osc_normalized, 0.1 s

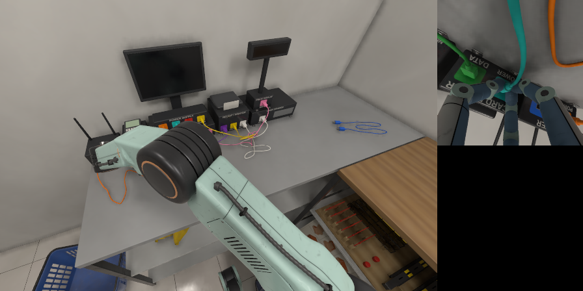R 638 376 38, 70 -1 -71, 0 100 -1, 3, tips 0 -17 145, 7 3 146, -3 4 145. Base. Head -21 47. Camera 56 182 603, 64 -24 -73, -35 -94 0

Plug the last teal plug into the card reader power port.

[-0.012, 0.001, -0.001, 0.000, 0.000, 0.000, 0.24, 0.000, 0.000, 0.000, -0.001, 0.000, -0.007, 0.000, 0.000, 0.000, 0.000, 0.000, 0.000, 0.000, 0.000]
